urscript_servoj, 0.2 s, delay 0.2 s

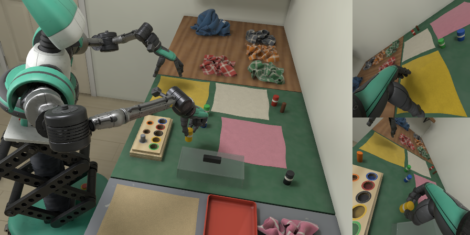R joints -32 116 44 105 117 -46 -17, 548 -239 936, 0 0 -100, 72 70 0, 18, tips 16 29 124, 24 62 125, 6 62 125, -10 43 56, -22 42 51. L joints 71 48 -45 121 49 -98 53, 527 160 938, 0 0 -100, -100 0 0, 96, tips 15 12 123, 21 -106 124, 4 -106 125, -13 -107 122, -28 -104 102. Torso joints 169. Base. Camera 327 -1072 1643, 16 78 -60, 99 -16 5
servoj([-0.5558, 2.0320, 0.7679, 1.8297, 2.0489, -0.7991, -0.2946]) # right
rq_move(207) # right
set_thumb([0.016, 0.029, 0.124]) # right
set_index([0.024, 0.062, 0.125]) # right
set_middle([0.006, 0.062, 0.125]) # right
set_ring([-0.010, 0.043, 0.056]) # right
set_little([-0.022, 0.042, 0.051]) # right
servoj([1.2374, 0.8300, -0.7782, 2.1187, 0.8485, -1.7053, 0.9216]) # left
rq_move(0) # left
set_thumb([0.015, 0.012, 0.123]) # left
set_index([0.021, -0.106, 0.124]) # left
set_middle([0.004, -0.106, 0.125]) # left
set_ring([-0.013, -0.107, 0.122]) # left
set_little([-0.028, -0.104, 0.102]) # left
set_torso([0.169])
set_base([0.000, 0.000, 0.0000])

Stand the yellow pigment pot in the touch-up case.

servoj([-0.4380, 1.8359, 0.7434, 2.0982, 2.0092, -0.9073, -0.3662]) # right
rq_move(246) # right
set_thumb([0.016, 0.043, 0.120]) # right
set_index([0.023, 0.057, 0.123]) # right
set_middle([0.006, 0.055, 0.122]) # right
set_little([-0.021, 0.041, 0.051]) # right
set_base([0.000, 0.000, 0.0001])
